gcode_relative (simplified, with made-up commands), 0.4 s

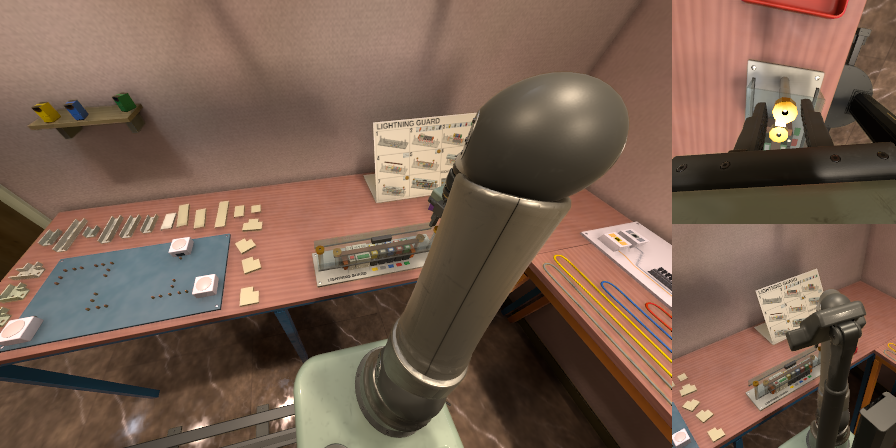R 376 -257 115, 0 0 -100, -97 -25 0, 35. Base. Head -12 49. Camera 9 134 632, 65 -13 -75, -20 -98 0

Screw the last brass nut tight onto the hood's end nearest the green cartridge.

G91 G1 X-0.5 Y0.0 Z0.1 A0.0 B0.1 C1.1 S0.0
